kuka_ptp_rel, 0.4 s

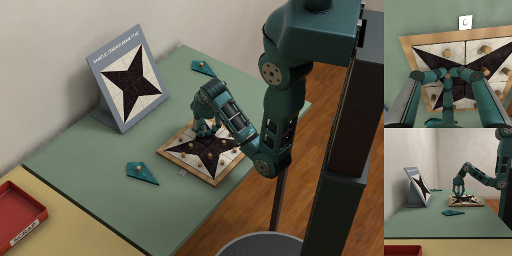R joints 27 -6 130 -18 -88 -157, 328 -164 29, 0 1 -100, -56 83 1, 7, tips 0 -12 151, 10 6 151, -10 6 151. Torso joints 652. Base. Camera -24 1076 1290, 22 -68 -69, -95 -30 0

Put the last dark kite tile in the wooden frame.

GRIP(13.6)
SET_thumb({thumb_x 0.0, thumb_y -17.9, thumb_z 8.5})
SET_index({index_x 21.6, index_y 11.9, index_z 13.2})
SET_middle({middle_x -21.4, middle_y 11.8, middle_z 12.4})
